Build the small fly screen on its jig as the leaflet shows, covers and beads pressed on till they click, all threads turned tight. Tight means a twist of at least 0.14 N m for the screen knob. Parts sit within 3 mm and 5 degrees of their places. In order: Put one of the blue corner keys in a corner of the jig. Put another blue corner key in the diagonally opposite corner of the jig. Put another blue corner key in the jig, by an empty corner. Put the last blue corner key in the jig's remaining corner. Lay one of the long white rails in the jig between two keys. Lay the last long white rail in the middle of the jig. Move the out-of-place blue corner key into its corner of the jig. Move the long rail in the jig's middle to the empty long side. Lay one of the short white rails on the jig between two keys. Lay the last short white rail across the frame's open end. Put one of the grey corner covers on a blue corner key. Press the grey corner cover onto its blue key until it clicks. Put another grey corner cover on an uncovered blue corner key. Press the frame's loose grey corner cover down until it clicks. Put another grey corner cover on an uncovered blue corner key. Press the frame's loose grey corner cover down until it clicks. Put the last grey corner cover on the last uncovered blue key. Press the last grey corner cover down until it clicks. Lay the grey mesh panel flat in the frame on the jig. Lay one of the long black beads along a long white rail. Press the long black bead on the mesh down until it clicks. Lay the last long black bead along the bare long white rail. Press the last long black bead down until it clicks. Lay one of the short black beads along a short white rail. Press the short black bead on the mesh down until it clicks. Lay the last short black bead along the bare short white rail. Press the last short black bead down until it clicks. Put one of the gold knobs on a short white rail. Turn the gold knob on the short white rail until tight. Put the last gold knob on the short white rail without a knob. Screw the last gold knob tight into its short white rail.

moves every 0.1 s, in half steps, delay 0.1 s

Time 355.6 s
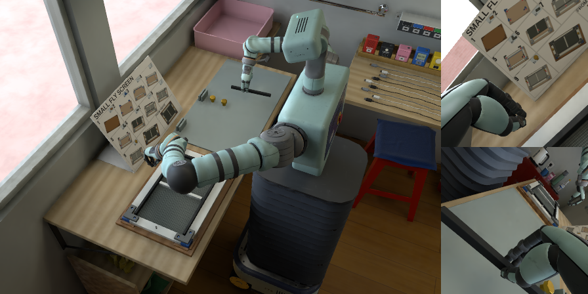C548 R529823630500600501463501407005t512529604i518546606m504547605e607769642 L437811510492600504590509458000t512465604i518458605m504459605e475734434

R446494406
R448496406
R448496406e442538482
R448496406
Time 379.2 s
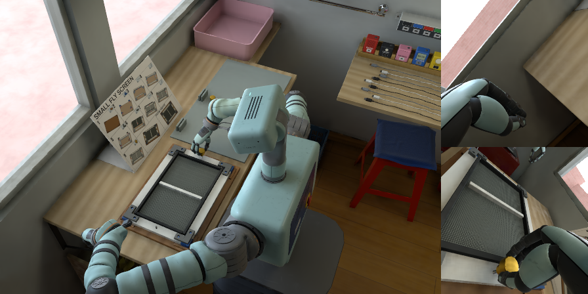C548 R482824536498600500418499442020t512522604i518555606m503555605e572773553 L398812423492600504590509458000t512465604i518458605m504459605e437734348

R502508498
R502508498
R502506498
R502508500
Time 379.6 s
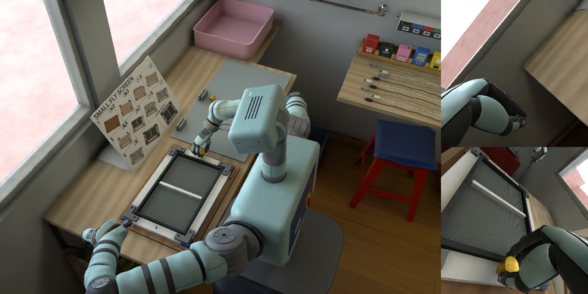C548 R482826536498600500419498442020t512522604i518555606m503555605e573774552 L398811423492600504590509458000t512465604i518458605m504459605e437734348

R502510500
hold
hold
hold
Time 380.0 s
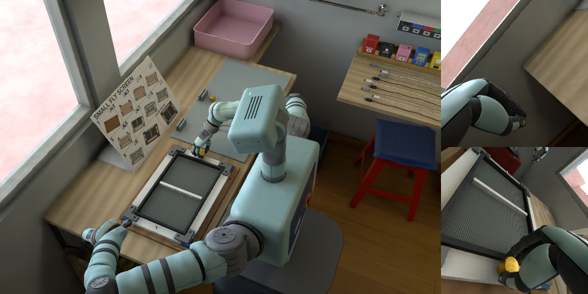C548 R482828536498600500419498442020t512522604i518554606m503555605e573775552 L398812423492600504590509458000t512465604i518458605m504459605e437734348

hold
hold
R502498498500536500500t504519494i499486495m501493497
R500498498500574500500t504518495i499487496e530510488
R500498498500584500500t504517495m501494497
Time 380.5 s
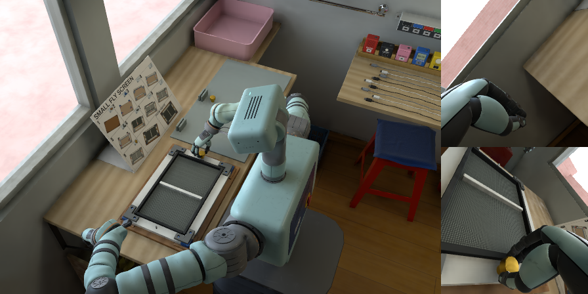C548 R482828536498600500413499451020t511522604i517554606m503555605e574775552 L398812423492600504590509458000t512465604i518458605m504459605e437734348

R500498498498584502500i500488496e520552464
R500498498498586502500t504516495
R500498500498588502500t504516496
R500498500500588502500t504515496e476582436
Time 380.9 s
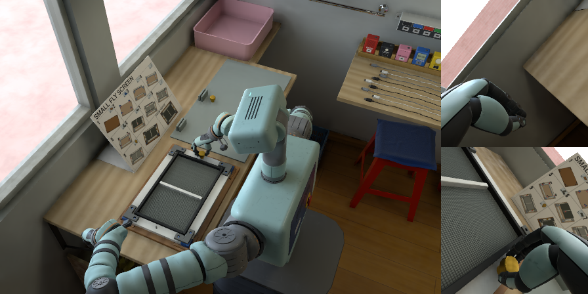C548 R482828536498600500401498513020t512522604i518555606m503556605e578784545 L398811423492600504590509458000t512465604i518458605m504459605e437734348

R500498500500586500500
R500498500500586500500i499489496
R498498498500586500500
R498498500500586500500
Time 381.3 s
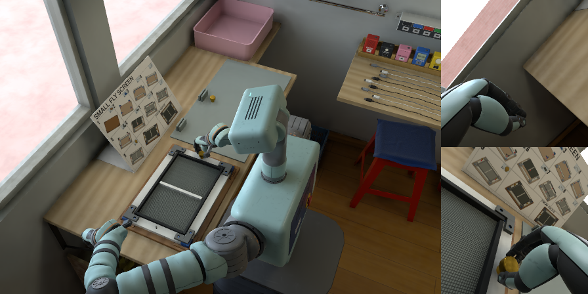C548 R481828537498600500435498576020t512521604i518554605m503555605e571801530 L398811423492600504590509458000t512465604i518458605m504459605e437734348

R500496500500588500500
R502496500500588500500
R500498500498586500500
R500496500498586500500i499489497m500495499e400504400
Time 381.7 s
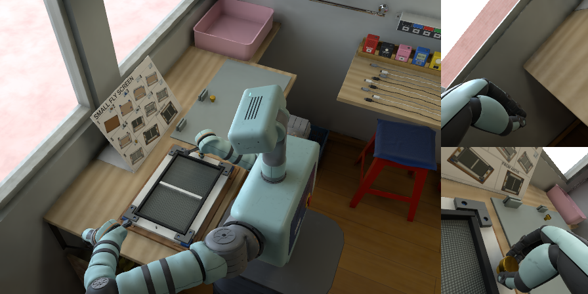C548 R481828537497600500487499599020t513521604i518554605m503555605e554815506 L398812423492600504590509458000t512465604i518458605m504459605e436734348

R502496500500580498500e410490428
R502498498500550498500
R502498498
hold
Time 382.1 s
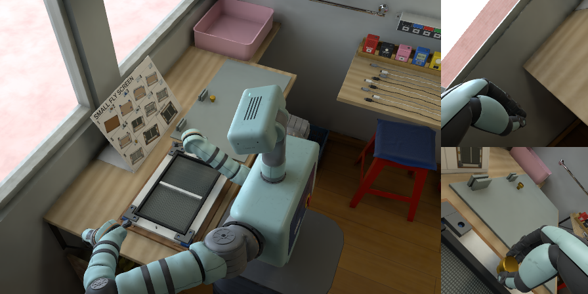C548 R481828537497600500540501592021t513521604i518555606m503555605e537814489 L398812423492600504590509458000t512465604i518458605m504459605e437734348

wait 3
R502498500
R502500502
hold
hold
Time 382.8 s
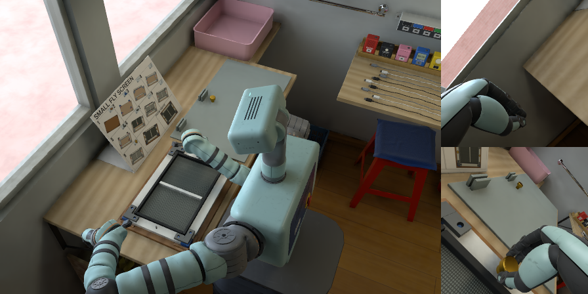C548 R481828537498600500540501592020t513521604i518554606m503555605e536814489 L398812423492600504590509458000t512465604i518458605m504459605e437734348

hold
Rt501508498i500494498m500498499
Rt501500500i500500501m500499500e502500510
R502500498500500498500t500499500i500501500m500501500
R502498498500492494500t500499500i500502500m500502500
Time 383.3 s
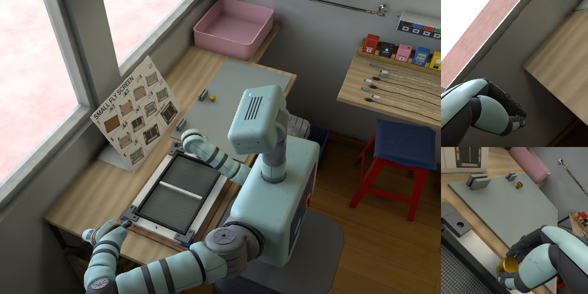C548 R481828537498600500540500592023t513520605i518556606m503555605e537814490 L398812423492600504590509458000t512465604i518458605m504459605e437734348

R500498500500458496500t500498500i500502499m500503500
R502498500500420500500t500497500i500502500m500503500e588504600
R504498500500402500500t500494500i500506500m500506500
R506498500498398500500t500497500e609458650
